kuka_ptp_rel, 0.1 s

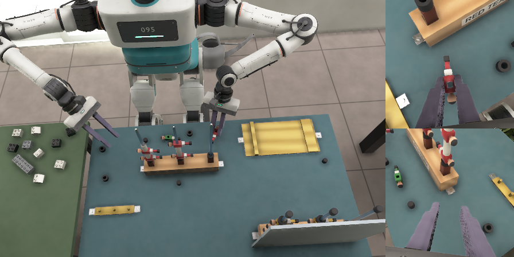R joints 112 71 -123 126 -88 35 -5, 444 -163 839, 36 55 -75, 83 -55 -1, 37. L joints 97 71 -119 139 -125 60 56, 376 234 750, 35 -13 -93, -35 -94 0, 17. Torso joints 250. Base. Camera 943 182 1835, -47 -3 -88, 1 100 -4

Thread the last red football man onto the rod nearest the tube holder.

R: PTP_REL {A1 -1.64, A2 2.23, A3 -0.38, A4 -1.33, A5 2.57, A6 0.59, A7 -6.80}
L: PTP_REL {A1 -0.81, A2 -1.63, A3 0.85, A4 0.13, A5 -1.05, A6 2.25, A7 5.88}
L: GRIP(0.0)
